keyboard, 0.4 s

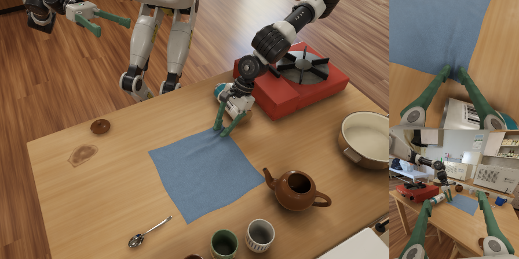R -264 563 887, 84 7 -54, -50 -30 -81, 124. L 90 820 666, -34 90 -25, -59 1 81, 21. Camera 1559, 0 78 63, 100 0 0

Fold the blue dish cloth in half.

L> d3 s5 x12
